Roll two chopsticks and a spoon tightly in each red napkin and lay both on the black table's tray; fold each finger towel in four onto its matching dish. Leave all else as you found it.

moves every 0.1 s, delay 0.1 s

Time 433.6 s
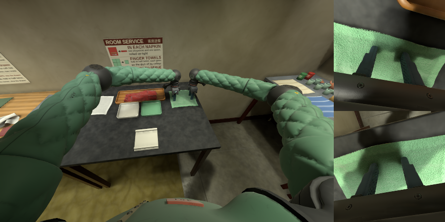C546 R558657441500600500513500401043e640580346 L520657437500600500487500599044e428561357 E493546

L499499498
R500500498 L499501498
R500501498 L499502499
R499502499 L500502499
R499502499 L500501499
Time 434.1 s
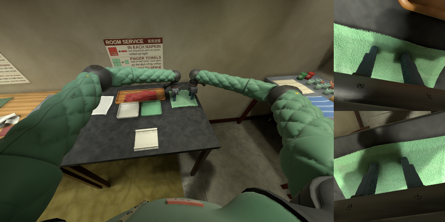C546 R558657441500600500513500401043e640580346 L520658437500600500487500599044e428562357 E493546

L499502499
R499502499500499500495 L499502499500500500494
hold
hold
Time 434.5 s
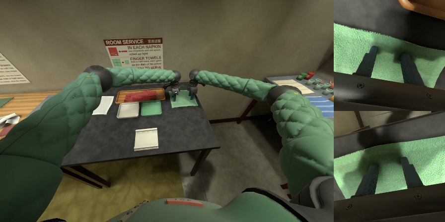C546 R558658442500600500513500401043e640580346 L521658437500600500487500599044e429563358 E493546

L499501499
hold
R500501499
R500501499500500500495 L499501499500500500495
hold
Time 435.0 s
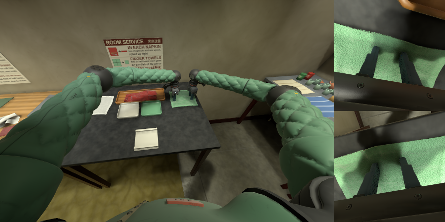C546 R558658442500600500513500401033e640580346 L521658437500600500487500599033e429563358 E493546

hold
hold
R499501499500500500495 L499501499501500500495
hold
hold
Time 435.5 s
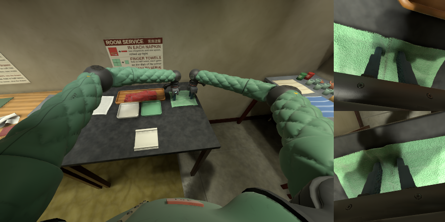C546 R558658442500600500513500401028e640580346 L521658437500600501487499599028e429563358 E493546

hold
R500502498500500500495 L499501499500500500495
hold
R500501498
hold
R499502499500500500495 L499501499500500500495
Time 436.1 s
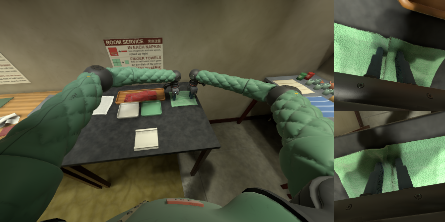C546 R558658442500600500513500401023e640580346 L521658437500600501487499599023e429562358 E493546

hold
hold
R500501498
R500501498500500499494 L499501498500500500494
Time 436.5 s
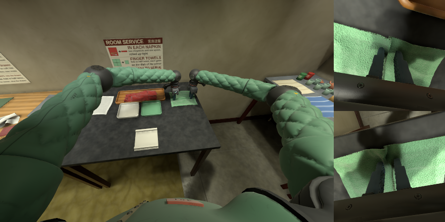C546 R558658442500600500513500401019e640580346 L521658437500600500487500599019e429563358 E493546

hold
R499502499500500500500
hold
R500501499500500500497 L499501499500500500496
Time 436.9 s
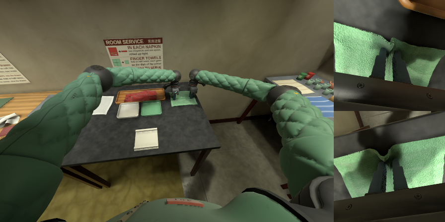C546 R558658442500600500513500401013e640580346 L521658437500600501487499599013e429562358 E493546

R500501499500500500497
hold
hold
R500502498500500500496 L498501498500500500497
hold
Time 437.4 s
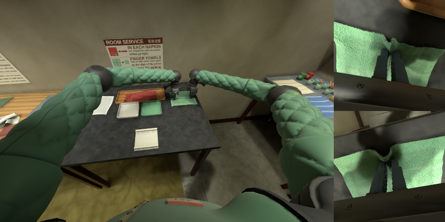C546 R558658442500600500513500401010e640580346 L521658437500600501487499599009e429562358 E493546

hold
R500501499500500499500
hold
R500502498500500499490 L498502499500500500490
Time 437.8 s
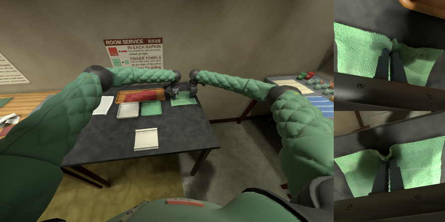C546 R558658442500600500513500401005e640580346 L521658437500600501487499599005e429562358 E493546

R500502498500500500500
hold
L498501499
hold
hold
R500501499
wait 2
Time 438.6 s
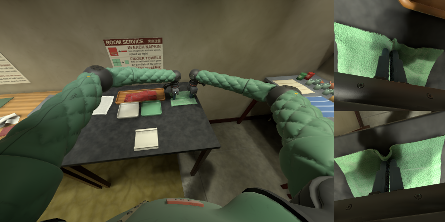C546 R558658442500600500513500401004e640581346 L521658437500600501487499599005e429563358 E493546

R500499498 L498499499
R500496498 L498496499
R500491499 L498491498
R500486499 L499486498
R500481498 L499481498
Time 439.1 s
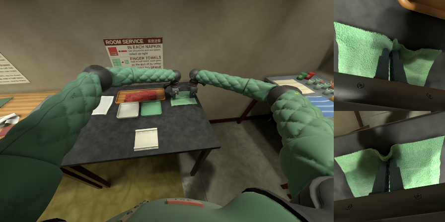C546 R558657441499600500513500401004e640580346 L521657437500600500487500599005e428562357 E493546

R500480498 L499480499
R499480499 L498480499
R499480499 L498481499e508495501
R499480499 L498481499
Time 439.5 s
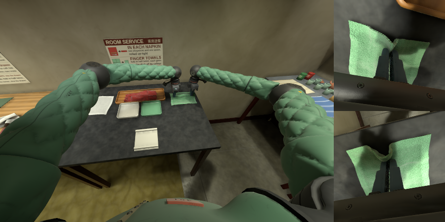C546 R558649441500600500513500401004e641578346 L521650437500600501487499599005e426558357 E493546

R500480499 L499480498
R500481498 L499480497
R500480498 L499479498
R500480498 L499480498
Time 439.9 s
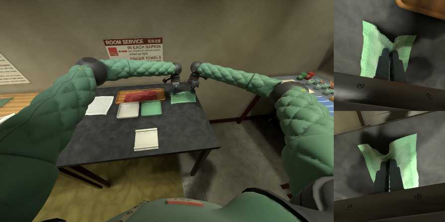C546 R558642441499600500513500401004e642575346 L521643436500600501487499599005e425554357 E493546

R500480498e495493505 L499481498
R500480498 L499481497
R500480497e494498505 L499480497e507496501
R499483497e494498505 L499482497e507496502
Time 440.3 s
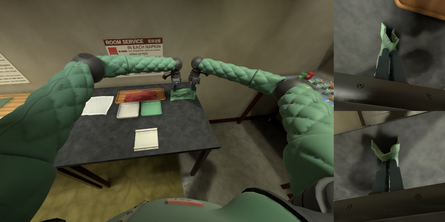C546 R558634441499600500513500401004e643571346 L521635436500600501487499599005e424550357 E493546

R499485497 L499485498e509498501
R500487498 L499489498
R500491499 L499491498
R499494499 L499494498
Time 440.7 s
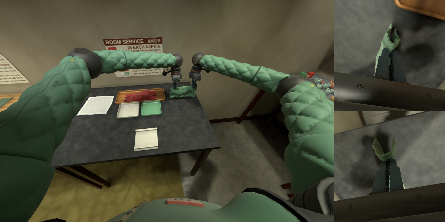C546 R558628440500600500513500401004e644568346 L521629435500600501487499599005e423545357 E493546

hold
hold
hold
hold
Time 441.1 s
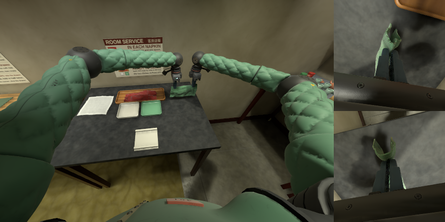C546 R558627440500600500513500401004e644568346 L521628435500600501487499599005e423545357 E493546

R500498499
hold
hold
hold
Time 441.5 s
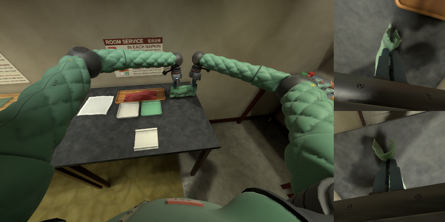C546 R558627440500600500513500401004e644568346 L521628435500600501487499599005e423545357 E493546

hold
hold
hold
hold
